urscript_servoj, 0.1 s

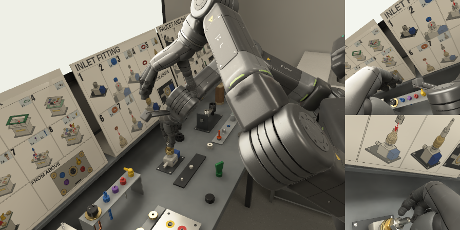R joints 125 8 -112 80 -91 99 -61, 557 -72 97, 0 -1 -100, 56 -83 0, 13, tips 14 29 124, 18 69 124, 6 45 72, -9 40 65, -21 40 58. L joints 139 20 -85 75 94 -98 56, 501 67 350, 0 0 -100, -100 0 0, 96, tips 15 12 123, 21 -106 124, 4 -106 125, -13 -107 122, -28 -104 102. Torso joints 220. Base. Camera 340 647 638, 23 -83 -51, -97 -23 -6
servoj([2.1864, 0.1450, -1.9550, 1.3916, -1.5822, 1.7241, -1.0563]) # right
rq_move(221) # right
set_thumb([0.014, 0.029, 0.124]) # right
set_index([0.018, 0.069, 0.124]) # right
set_middle([0.006, 0.045, 0.072]) # right
set_ring([-0.009, 0.040, 0.065]) # right
set_little([-0.021, 0.040, 0.058]) # right
servoj([2.4311, 0.3525, -1.4843, 1.3149, 1.6339, -1.7133, 0.9724]) # left
rq_move(0) # left
set_thumb([0.015, 0.012, 0.123]) # left
set_index([0.021, -0.106, 0.124]) # left
set_middle([0.004, -0.106, 0.125]) # left
set_ring([-0.013, -0.107, 0.122]) # left
set_little([-0.028, -0.104, 0.102]) # left
set_torso([0.220])
set_base([0.000, 0.000, 0.0000])

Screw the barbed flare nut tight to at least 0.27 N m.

rq_move(243) # right
set_thumb([0.000, 0.035, 0.124]) # right
set_index([0.030, 0.062, 0.124]) # right
set_ring([-0.009, 0.040, 0.064]) # right
set_base([0.000, 0.000, -0.0001])
